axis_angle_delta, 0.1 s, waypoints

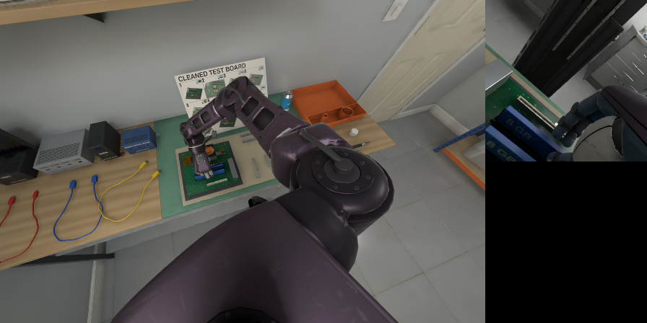R 409 -131 66, -4 1 -100, -91 41 4, 12, tips 13 27 105, 20 51 105, 6 52 105, -8 34 53, -18 33 47. Base. Head -42 62. Camera 100 -46 702, 35 -32 -88, -67 -74 0

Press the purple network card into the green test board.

position: 0.1 0.1 0.9; rotation: 0.54 0.20 -0.82 0.1; gripper: 1.3; thumb: 0.0 0.0 0.0; index: 0.0 0.1 0.0; middle: 0.0 0.0 0.0; ring: 0.0 0.0 0.1; little: 0.0 0.0 0.1
base: 0.0 0.0 0.0
head: 0.6 -0.1
